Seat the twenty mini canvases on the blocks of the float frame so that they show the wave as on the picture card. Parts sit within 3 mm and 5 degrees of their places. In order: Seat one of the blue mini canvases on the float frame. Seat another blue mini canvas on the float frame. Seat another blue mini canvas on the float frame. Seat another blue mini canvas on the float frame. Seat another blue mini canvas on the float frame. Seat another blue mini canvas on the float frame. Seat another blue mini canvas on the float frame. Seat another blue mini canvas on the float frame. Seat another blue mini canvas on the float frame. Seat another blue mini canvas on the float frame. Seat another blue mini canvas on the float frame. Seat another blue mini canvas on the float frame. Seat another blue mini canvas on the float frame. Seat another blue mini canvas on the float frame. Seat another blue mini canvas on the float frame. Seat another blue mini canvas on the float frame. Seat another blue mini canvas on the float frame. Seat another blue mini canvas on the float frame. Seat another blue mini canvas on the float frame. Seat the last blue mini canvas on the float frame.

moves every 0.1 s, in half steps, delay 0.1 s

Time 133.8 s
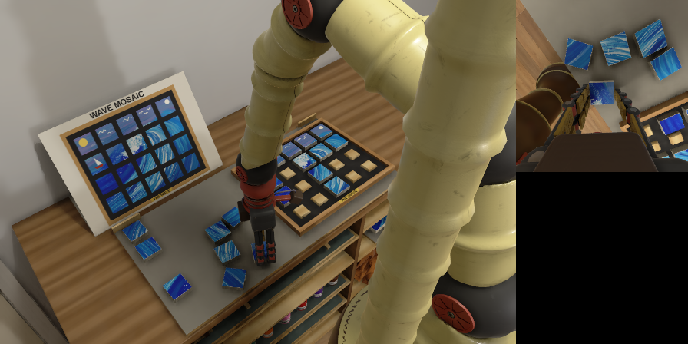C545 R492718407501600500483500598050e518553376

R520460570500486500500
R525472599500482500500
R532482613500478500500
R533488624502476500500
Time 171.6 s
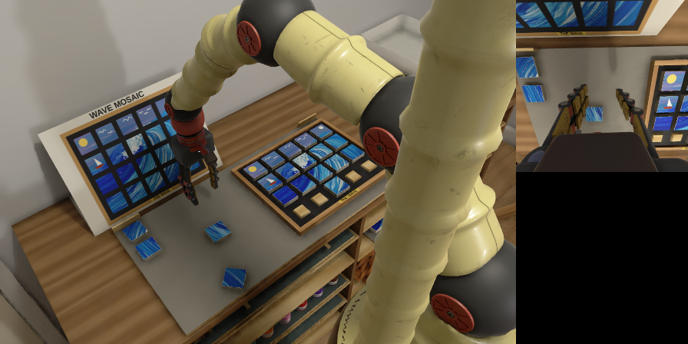C545 R450710447501600500578499563059e503569390

R375498442
R375502444500498504500
R379508445
R394518452
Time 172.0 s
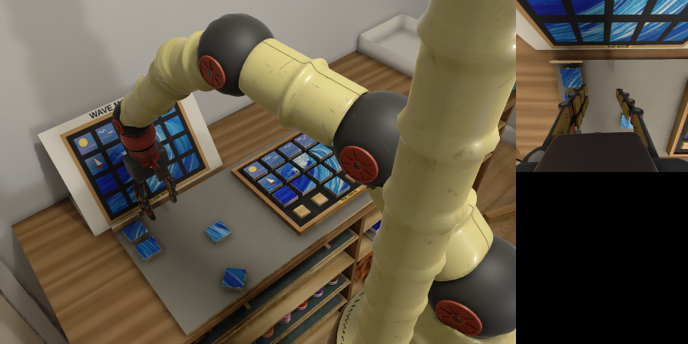C545 R423711436501600500577500564059e490576384

R415526460
R448524475
R475516488
R494504497
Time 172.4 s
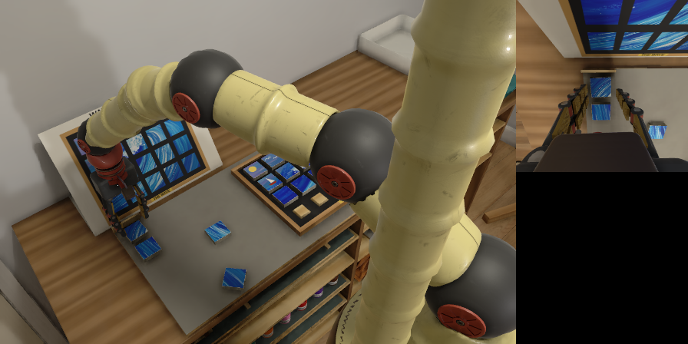C545 R408717429501600499577500564059e480586380

hold
hold
hold
R502498498
hold
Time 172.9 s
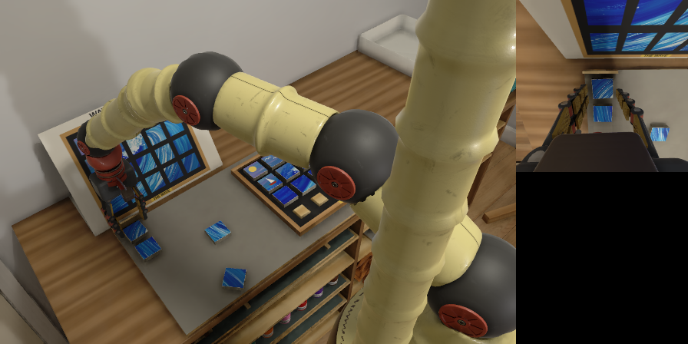C545 R407717429500600499577501564059e479587380

hold
R506496501
hold
hold
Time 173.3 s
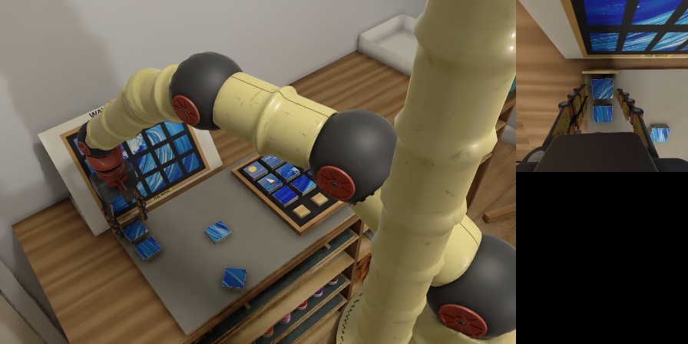C545 R407717430500600499577501564059e479587380

hold
R502508498
R502520498
R504528498
R502526498
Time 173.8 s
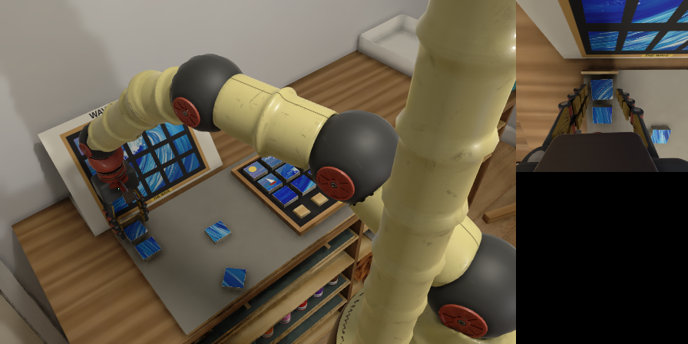C545 R407720429500600499577501564059e479589381

R504520498
R504514496
hold
hold
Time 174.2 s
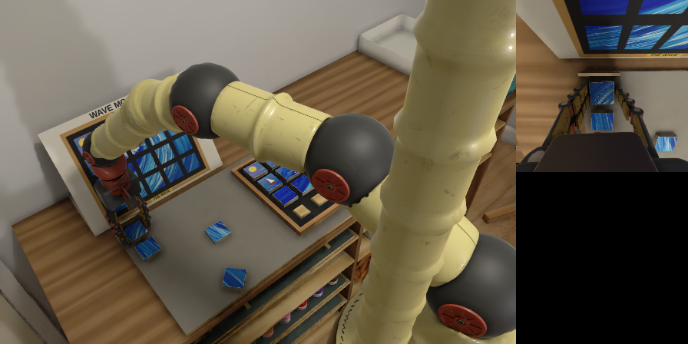C545 R407725430500600499577501564059e478592381

R502496500
R502496500500498500488
hold
R502496498500500500500
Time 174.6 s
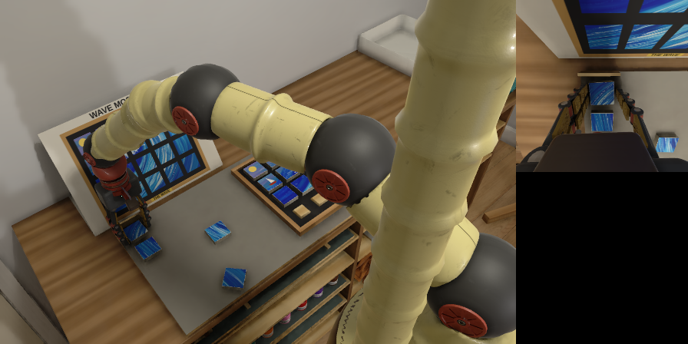C545 R407725430500600499576501564059e478592381

hold
hold
hold
hold
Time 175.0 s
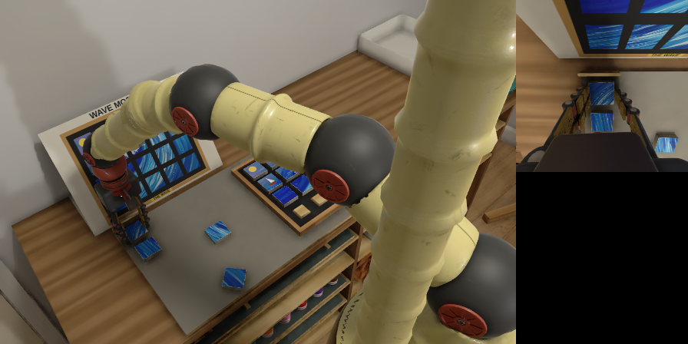C545 R407725429500600499576500564051e478593381

hold
R504478498500500500495
R504460498
R508446501500504500500
R522448502500510500500
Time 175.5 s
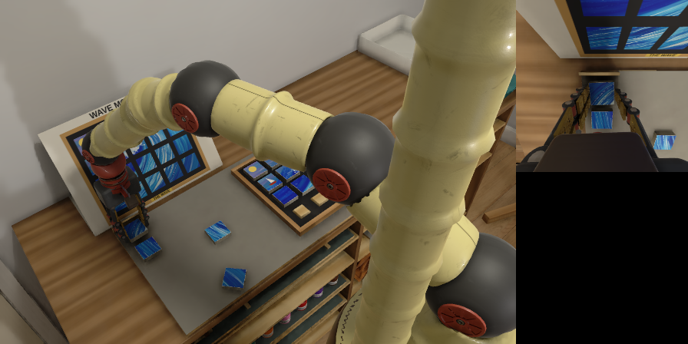C545 R407722430500600500576501565050e479590381

R545452512500526500500
R572458521500544500500
R602468528498560500500
R619478533498570500500
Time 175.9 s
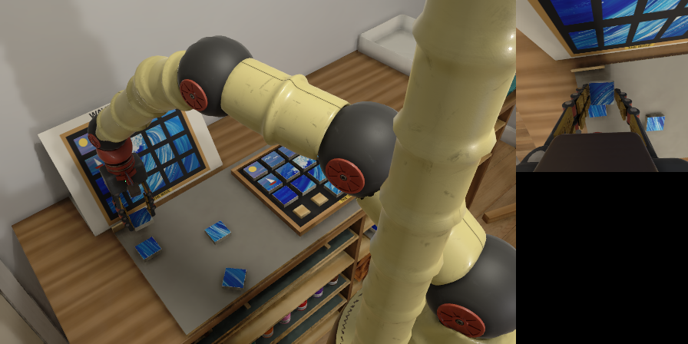C545 R415713432499600500586501550050e484580381

R627488534500576500500
R629494534500578498500
R629496534500578498500
R629496536498578498500
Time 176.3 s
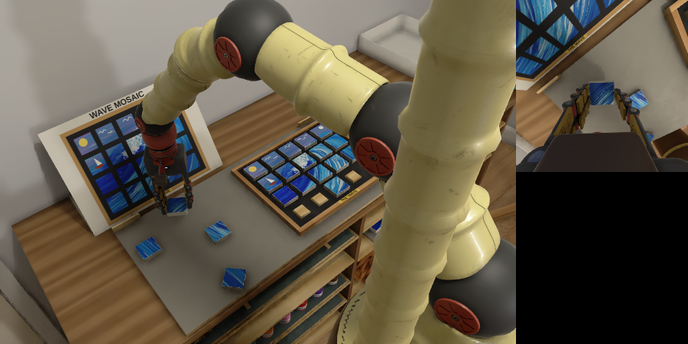C545 R440711438499600500600501501050e498569385

R629496536500578498500
R629496536500578498500
R629498534500578498500
R627496534500578500500
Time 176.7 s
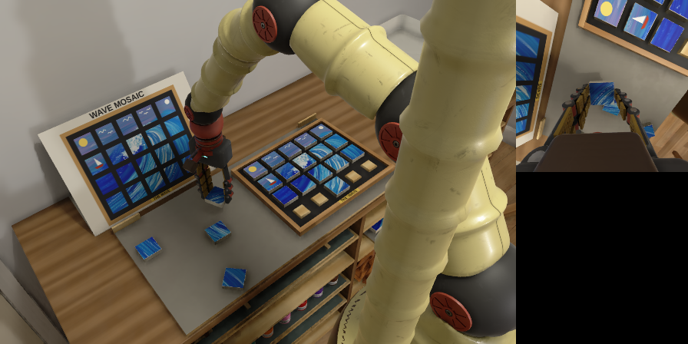C545 R466711446499600500585501448050e511563389

R629498534500578498500
R629496536500578498500
R629496536500578498500
R629496536500578498500
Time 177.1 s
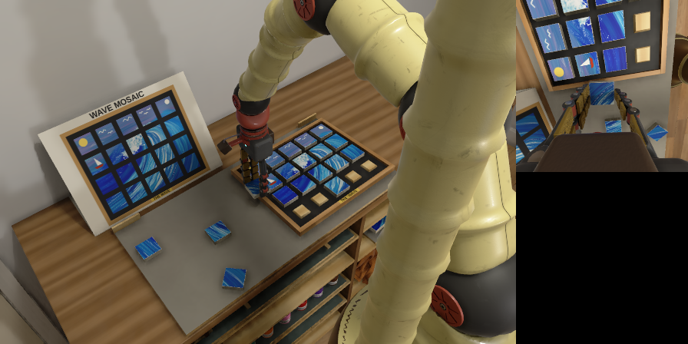C545 R495710454499600500539500408050e528559395

R629498536500576498500
R629498536500576498500
R629496534502578498500
R629496536502578498500
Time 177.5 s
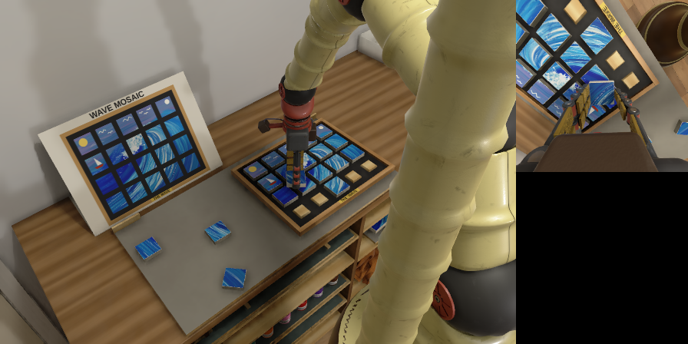C545 R518711460499600500492500400050e538558398

R629500536500578498500
R625506536500574498500
R610512530500566498500
R586514524502552498500
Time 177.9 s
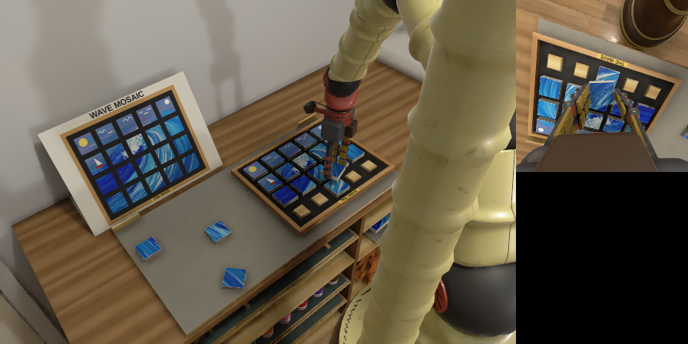C545 R546712467499600500436500423050e555560403

R555512515502534498500
R527508509502518498500
R508502503
R500498500
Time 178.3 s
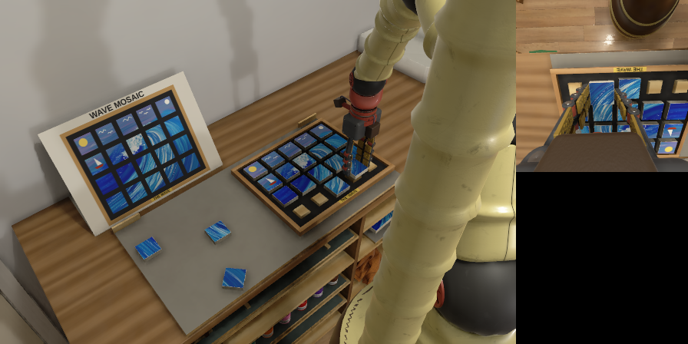C545 R557714470500600501421500439050e559562405

hold
hold
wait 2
R496496498
Re494502518
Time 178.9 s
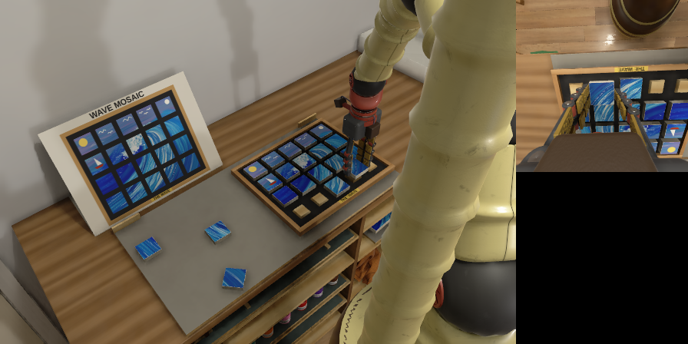C545 R556715470500600501421501439050e559562405

hold
hold
hold
hold
R500504498
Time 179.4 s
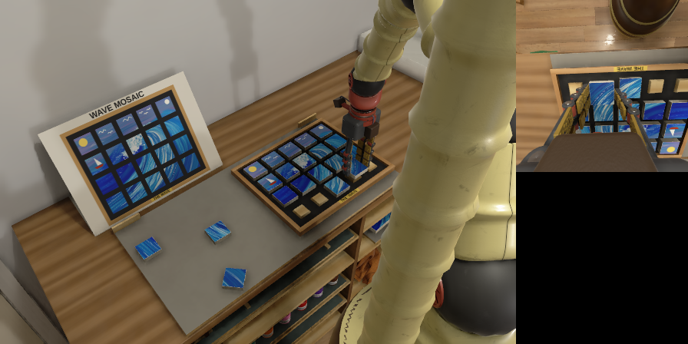C545 R556715470500600501421501439050e559561405

R500512500
R498520498
R498520500500500500500
R500520498
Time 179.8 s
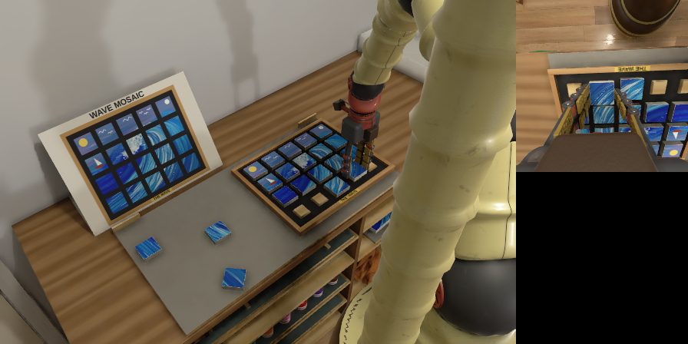C545 R556718471500600501421501439050e559563407

R500514498
R500510496
R500506498500500500510
hold
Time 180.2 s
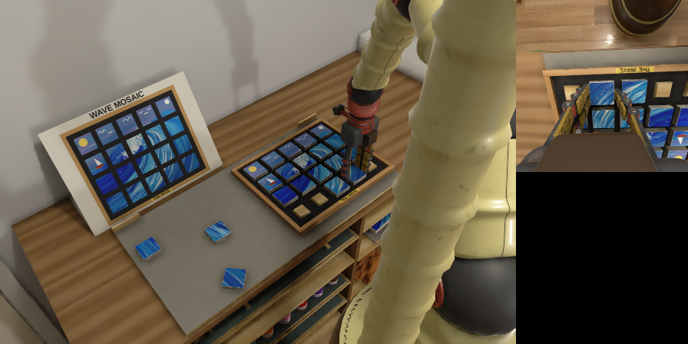C545 R556721470500600500421500439050e559566409

hold
hold
R500498498502500500503
hold
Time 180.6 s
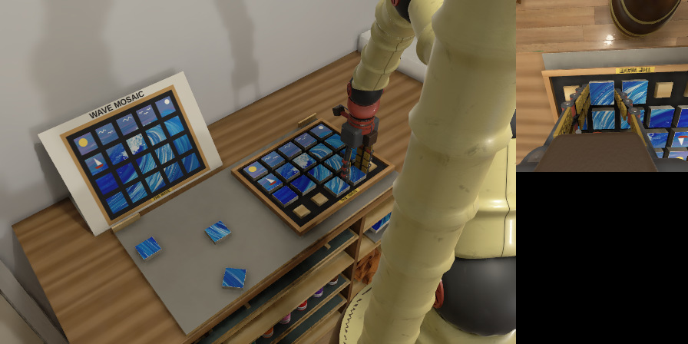C545 R556722471500600500421500439058e559566409

R498496496500500500494
R498496496
hold
hold
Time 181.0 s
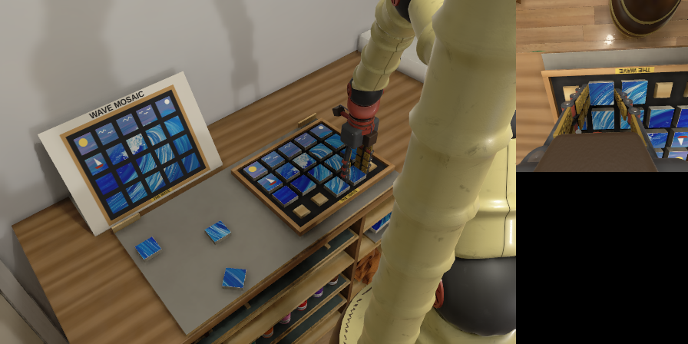C545 R556722470500600500421500439052e559566409

R500480498
R498462498
R494454495502498500500
R483460490500494500507
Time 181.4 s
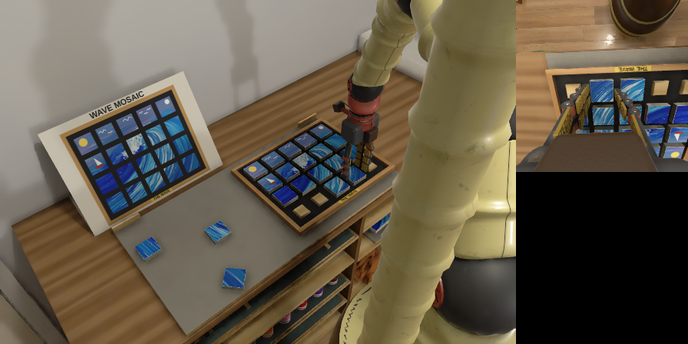C545 R556717471500600501421500439052e559564407

R456468480500486500500
R426472471500476500500
R400480456500468500500
R382484451500462500500
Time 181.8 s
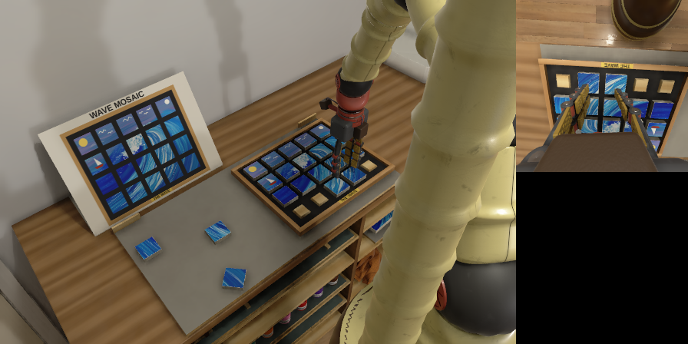C545 R542711465500600501431501427059e551558401

R373492444498458500500
R371494444498458500500
R371498444498458502500
R371498444500458502500
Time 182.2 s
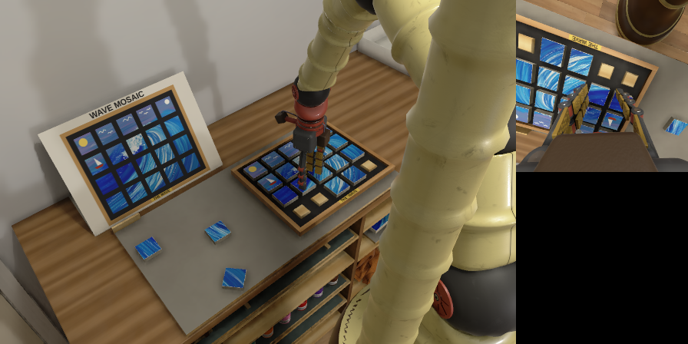C545 R520710456501600501452501412059e540556397

R372498446500458502500
R372496446500458502500
R372496446498458502500
R372496446498458502500
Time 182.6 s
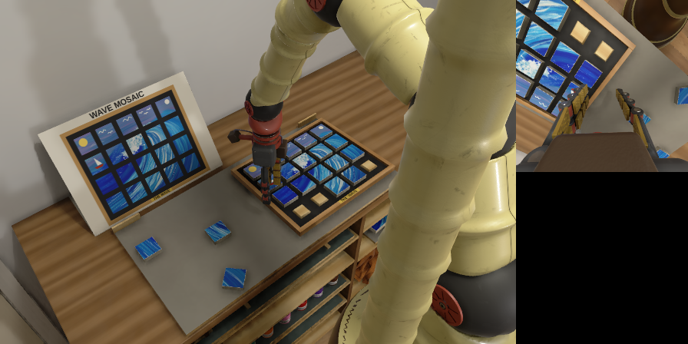C545 R493710445501600501480501402059e526556391

R372498446498458502500
R372498446500458504500
R372496446500458504500
R372496446500458502500
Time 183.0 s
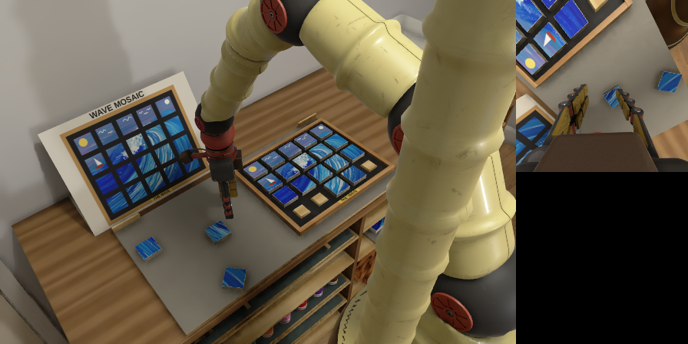C545 R467711435501600501509501400059e512558385

R372496446500458502500
R373498444498458502500
R372502446498458502500
R378510449500460502500
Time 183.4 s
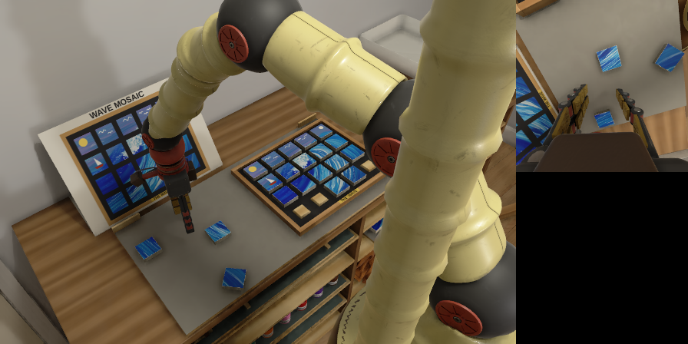C545 R438711423501600500541500409059e495565377

R394520454500464502500
R415526464500470504500
R446524477500482504500
R473516489500492502500
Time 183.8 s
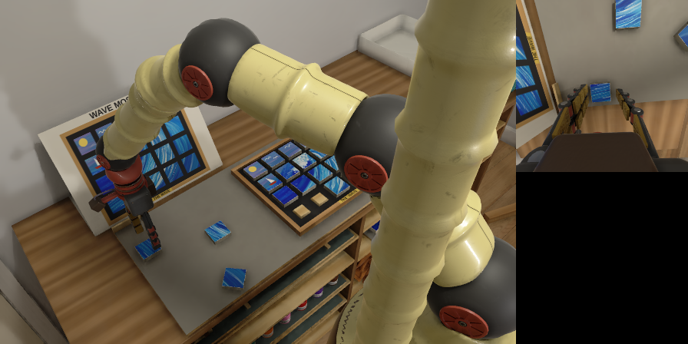C545 R420715416500600501559500419059e486572374

R492506495
R502500498500498502500
hold
R502496500
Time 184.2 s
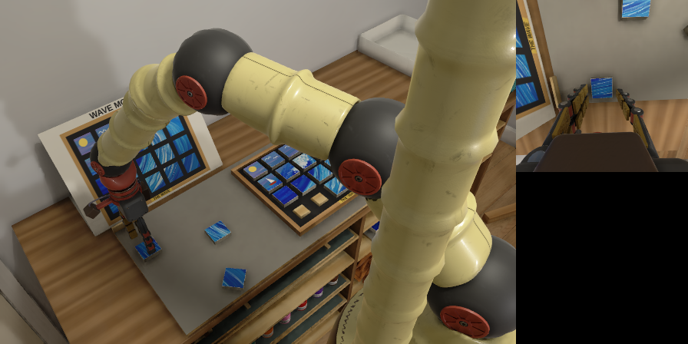C545 R418717415500600500561500421059e483575373

hold
hold
hold
R504496500
R506496501
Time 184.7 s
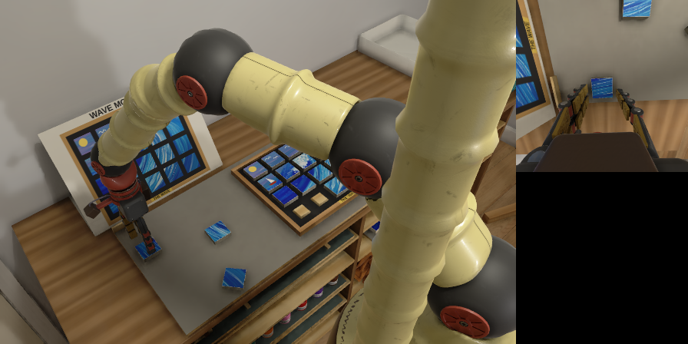C545 R418717415500600500561501421059e483575373

hold
hold
hold
R502506498
R502518498500502500500
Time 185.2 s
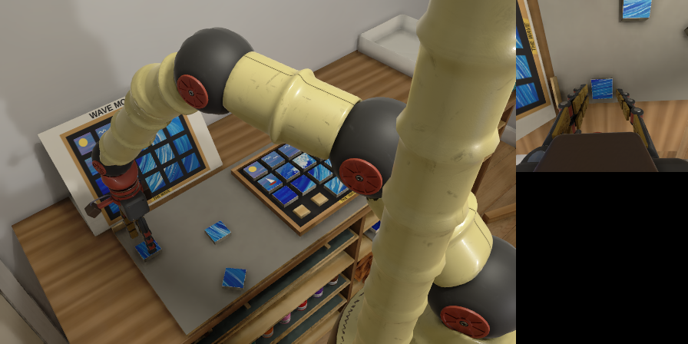C545 R418717415500600500561501421059e484575373

R504528498
R502526498
R504520498
R502512498
